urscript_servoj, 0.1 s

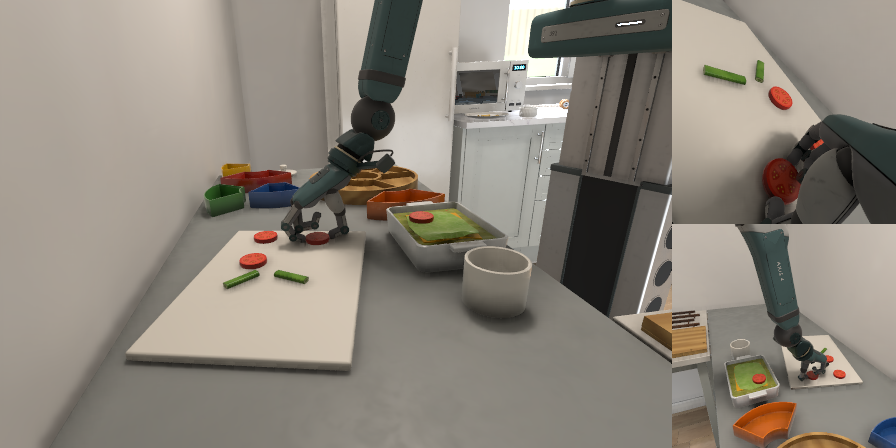R joints 10 73 93 -23 2, 627 -79 8, 0 3 -100, 98 -20 0, 25, tips 16 19 107, 16 75 107, 6 44 71. Torso joints 865. Base. Camera 858 515 283, -39 -85 -36, -90 43 -4
servoj([0.1667, 1.2766, 1.6189, -0.3991, 0.0433])
rq_move(189)
set_thumb([0.016, 0.019, 0.107])
set_index([0.016, 0.075, 0.107])
set_middle([0.006, 0.044, 0.071])
set_torso([0.865])
set_base([0.000, 0.000, 0.0000])

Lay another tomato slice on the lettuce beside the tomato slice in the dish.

servoj([0.1244, 1.2573, 1.7090, -0.4730, 0.1263])
set_thumb([0.016, 0.019, 0.106])
set_index([0.016, 0.074, 0.107])
set_middle([0.006, 0.044, 0.072])
